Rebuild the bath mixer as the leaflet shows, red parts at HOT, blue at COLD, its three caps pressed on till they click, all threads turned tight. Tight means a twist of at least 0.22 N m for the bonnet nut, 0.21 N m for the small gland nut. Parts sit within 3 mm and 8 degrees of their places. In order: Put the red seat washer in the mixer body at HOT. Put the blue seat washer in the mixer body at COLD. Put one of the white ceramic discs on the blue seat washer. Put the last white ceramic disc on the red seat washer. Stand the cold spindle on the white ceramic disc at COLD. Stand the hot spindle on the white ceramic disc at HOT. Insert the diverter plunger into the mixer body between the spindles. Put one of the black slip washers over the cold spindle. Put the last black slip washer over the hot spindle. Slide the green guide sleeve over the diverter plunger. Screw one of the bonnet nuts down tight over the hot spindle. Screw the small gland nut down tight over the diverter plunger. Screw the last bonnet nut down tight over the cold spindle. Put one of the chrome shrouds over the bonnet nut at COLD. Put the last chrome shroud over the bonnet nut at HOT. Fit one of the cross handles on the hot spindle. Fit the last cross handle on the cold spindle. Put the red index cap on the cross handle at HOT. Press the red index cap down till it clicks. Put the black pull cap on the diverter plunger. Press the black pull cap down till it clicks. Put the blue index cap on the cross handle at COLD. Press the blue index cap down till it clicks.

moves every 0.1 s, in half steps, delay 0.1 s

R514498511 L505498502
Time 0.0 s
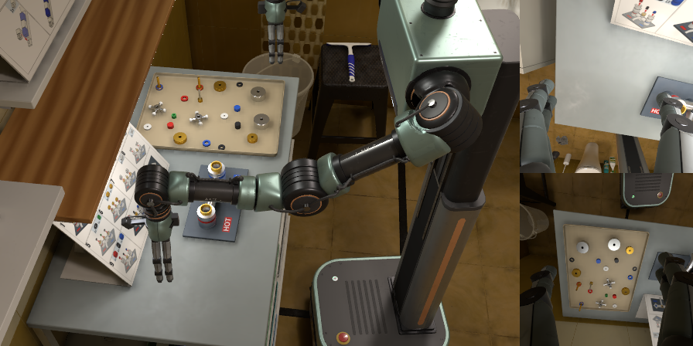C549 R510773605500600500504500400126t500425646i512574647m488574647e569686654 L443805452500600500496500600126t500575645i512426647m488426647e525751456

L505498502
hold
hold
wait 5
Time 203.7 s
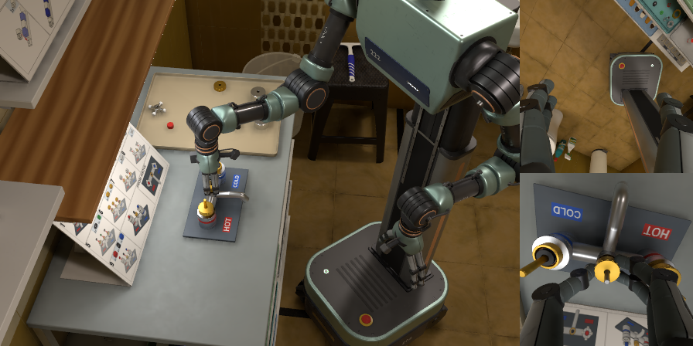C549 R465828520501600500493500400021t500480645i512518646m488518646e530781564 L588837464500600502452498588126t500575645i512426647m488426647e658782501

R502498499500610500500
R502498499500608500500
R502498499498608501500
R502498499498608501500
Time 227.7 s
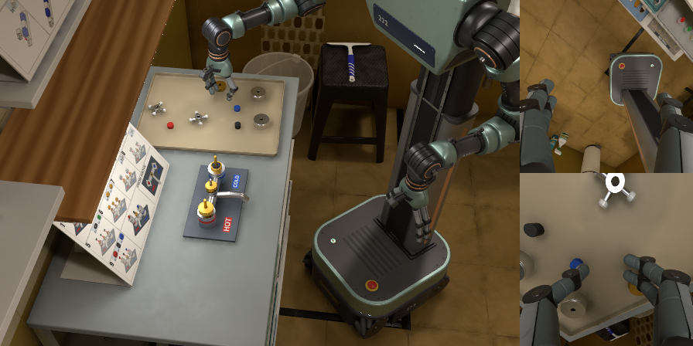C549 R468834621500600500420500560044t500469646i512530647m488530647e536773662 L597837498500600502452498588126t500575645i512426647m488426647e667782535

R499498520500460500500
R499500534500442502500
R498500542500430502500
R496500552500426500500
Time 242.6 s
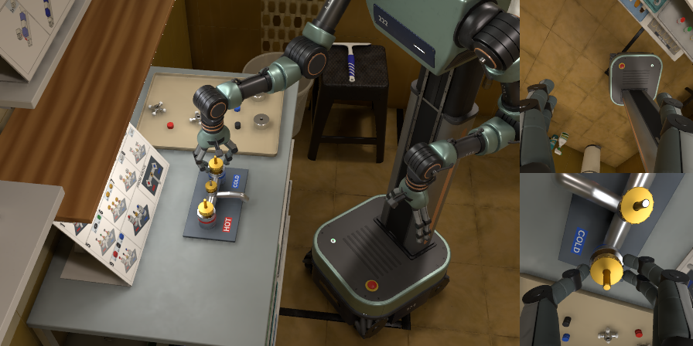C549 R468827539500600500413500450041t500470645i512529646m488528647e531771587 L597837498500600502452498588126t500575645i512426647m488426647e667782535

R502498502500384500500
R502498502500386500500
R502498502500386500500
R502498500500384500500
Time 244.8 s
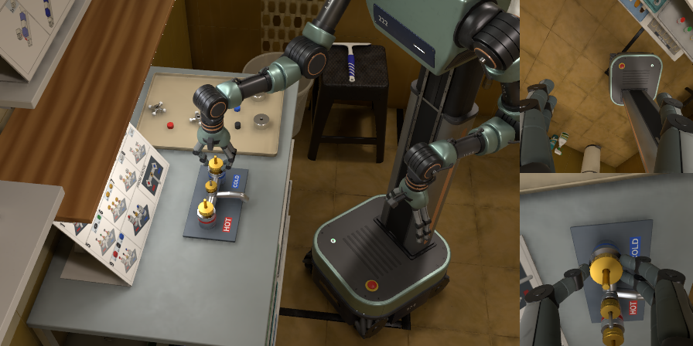C549 R468827539500600500598500481035t500471646i512524647m488524647e531771587 L597837498500600502452498588126t500575645i512426647m488426647e667782535

R502498500500554500500t500522493i500487496m500487496
R502498500500588500500t500523492i500486496m500486496
R502498500500604502500i500485495m500485495
R504498500500606502500
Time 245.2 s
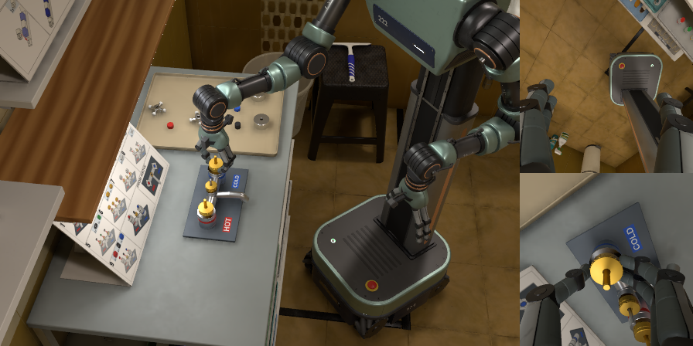C549 R467827539500600500573500431032t500474645i512524646m488523646e531771587 L597837498500600502452498588126t500575645i512426647m488426647e667782535

R504498500500608500500i500484495m500484495
R502498500500608500500
R502498500500608500500
R504498500500608500500
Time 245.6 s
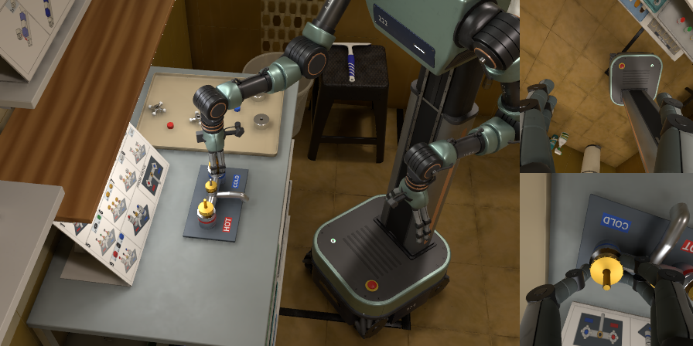C549 R468828539500600501511501401032t500474645i512523646m488523646e531771587 L597837498500600502452498588126t500575645i512426647m488426647e667782535

R502498500500610500500
R502498500500608500500
R502498500500606502500
R502498500500608502500
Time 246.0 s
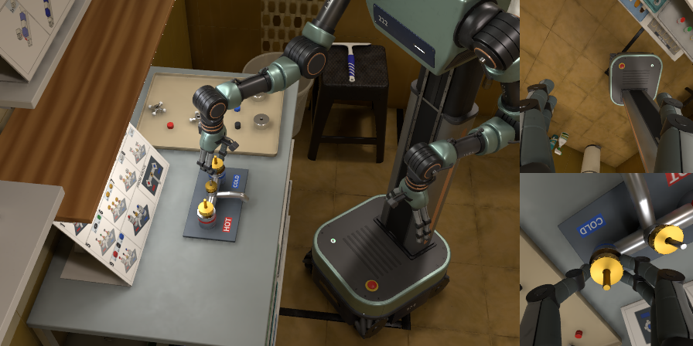C549 R468828539500600501436501423032t500474645i512523646m488523646e531771587 L597837498500600502452498588126t500575645i512426647m488426647e667782535

R502498500500606500500
R502498500498608500500
R502498500500610500500
R502498500500610500500
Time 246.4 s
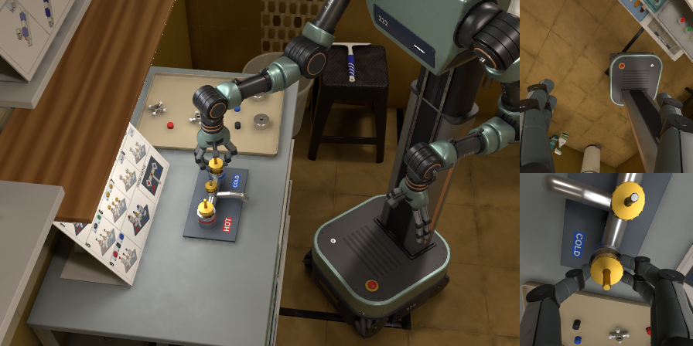C549 R468828539500600500400500492032t500474645i512523646m488523646e531771587 L597837498500600502452498588126t500575645i512426647m488426647e667782535

R502498500500608500500
R502498500500610500500
R502498500500608500500
R502498500500610500500
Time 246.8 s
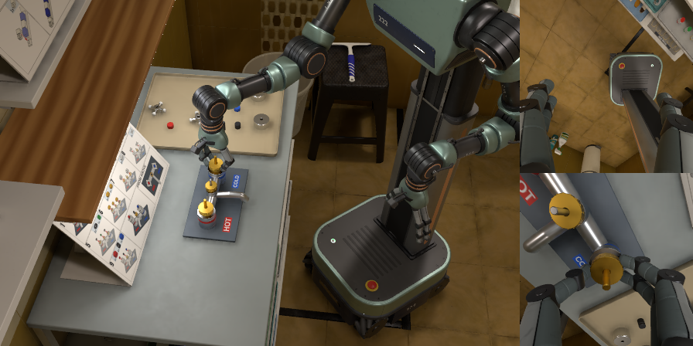C549 R468828539501600500433501575032t500474645i512523646m488523646e531771587 L597837498500600502452498588126t500575645i512426647m488426647e667782535

R502498500500606502500
R502498500500606502500
R502498500500608500500
R502498502500610500500
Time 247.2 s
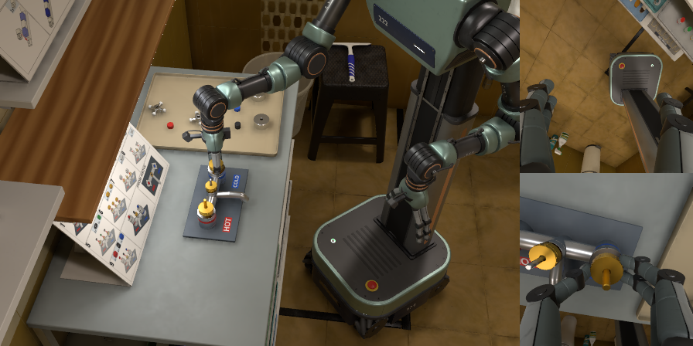C549 R468828539500600500505500600032t500474645i512523646m488523646e531771587 L597837498500600502452498588126t500575645i512426647m488426647e667782535

R502498502500610500500
R502498500500600500500
R502498500500564500500
R502498500500524500500
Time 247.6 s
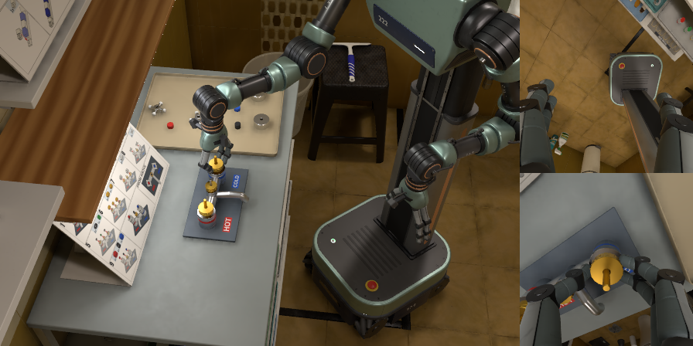C549 R468828539500600500567500574032t500474645i512523646m488523646e531771587 L597837498500600502452498588126t500575645i512426647m488426647e667782535

hold
hold
Rt500511497i500492498m500492498
R504498502500496500500t500500501i500499500m500499500
R504498502500486500500t500499500i500501500m500501500
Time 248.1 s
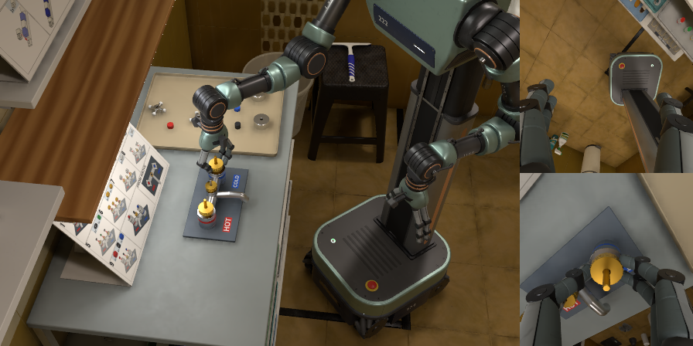C549 R468828539500600500567500574033t500473646i512524646m488524646e531771587 L597837498500600502452498588126t500575645i512426647m488426647e667782535

R502498500500472500500t500498500i500503500m500503500
R502498500500438500500t500498499i500503500m500503500
R502498500500406500500
R502498500500390500500m500502500
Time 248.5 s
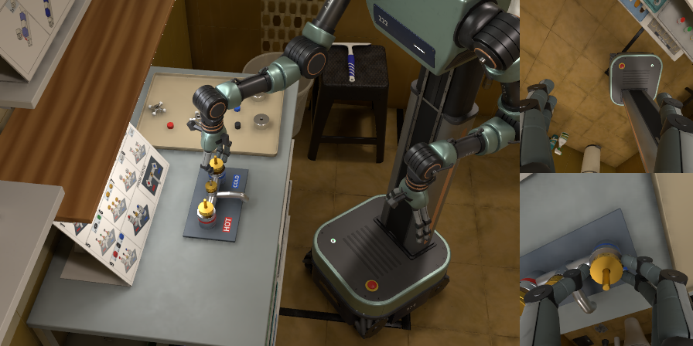C549 R468828539501600500530500595039t500470645i512527646m488526646e531771587 L597837498500600502452498588126t500575645i512426647m488426647e667782535

R502498500500388500500i500502500m500502500
R502498500500388500500m500502500
R502498500498388500500
R502498500498386500500m500501500
